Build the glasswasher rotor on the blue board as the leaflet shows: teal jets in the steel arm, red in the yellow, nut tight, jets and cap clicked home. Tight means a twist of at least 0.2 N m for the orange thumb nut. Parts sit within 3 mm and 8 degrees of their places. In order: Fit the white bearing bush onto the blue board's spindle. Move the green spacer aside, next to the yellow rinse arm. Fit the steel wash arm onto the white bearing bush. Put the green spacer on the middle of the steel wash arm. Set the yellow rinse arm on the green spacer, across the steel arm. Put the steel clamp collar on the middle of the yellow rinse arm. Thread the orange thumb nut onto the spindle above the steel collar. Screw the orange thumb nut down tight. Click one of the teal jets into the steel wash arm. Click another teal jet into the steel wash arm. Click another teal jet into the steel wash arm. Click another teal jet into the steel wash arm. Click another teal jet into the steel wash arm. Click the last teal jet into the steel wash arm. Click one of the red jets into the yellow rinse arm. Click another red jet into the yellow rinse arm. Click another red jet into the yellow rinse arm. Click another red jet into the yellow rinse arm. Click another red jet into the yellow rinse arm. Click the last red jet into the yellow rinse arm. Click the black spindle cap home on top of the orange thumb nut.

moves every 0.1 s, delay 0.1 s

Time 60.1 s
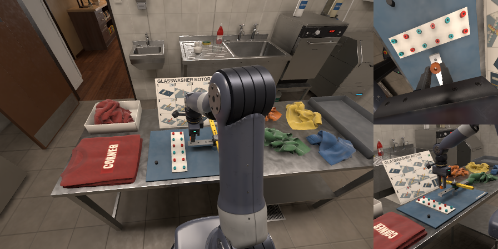C545 R512650375500600500480500598025e526541308 E494545

R545484505500460500500
R540486504500465500500
R535489503500469499500
R527493502501475499500
R519497501500482500500
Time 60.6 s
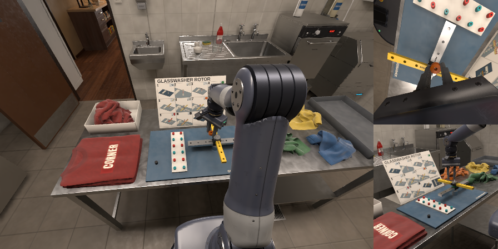C545 R533643377501600500424501565025e533539306 E494545

R514501501500488500500
R510503501500492500500
R505502500500496500500
hold
hold
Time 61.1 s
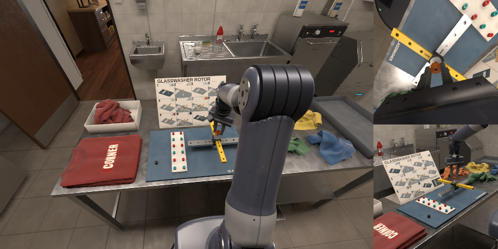C545 R539644377501600499414501550025e535540307 E494545

hold
hold
R499500499
hold
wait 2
R500502499
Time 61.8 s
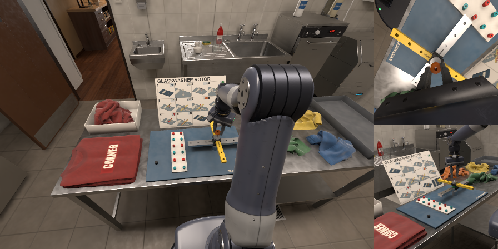C545 R538644377501600499414501551025e535540307 E494545

R501505499
R501507500
R501506500
R500503499
hold
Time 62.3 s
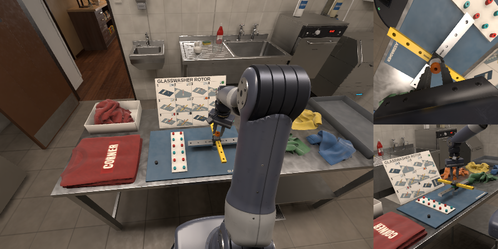C545 R539647377501600499414501551025e535541308 E494545

hold
hold
R500504500
R500508500
R500508500
R500505500501503500500
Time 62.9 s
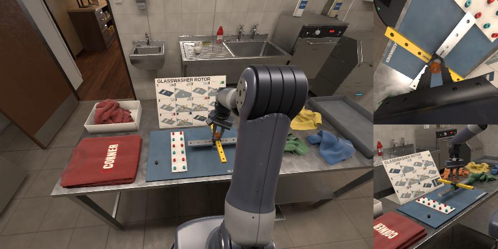C545 R539650377501600499414501551025e535541310 E494545

R500503500501523500500
R500501500501542500500
R500501500500539500500
R500501500500526500500
R500501500501520501500
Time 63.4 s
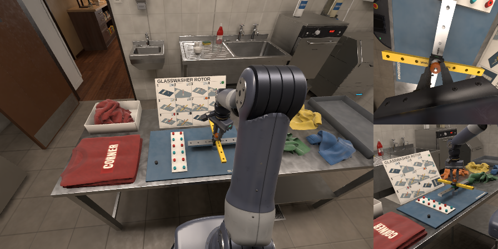C545 R539650377501600500451501587025e535541310 E494545

R500501500500519501500
R500501500500519500500
R500501500500522500500
R500501500500534500500
R500501500500548500500
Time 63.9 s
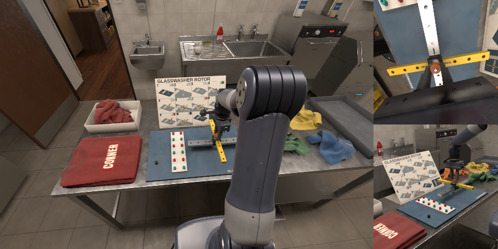C545 R539650377501600500495500600025e535541310 E494545

R500501500500554500500
R500501500500557500500
R500501499500556500500
R500501499501556500500
R500501499500556500500
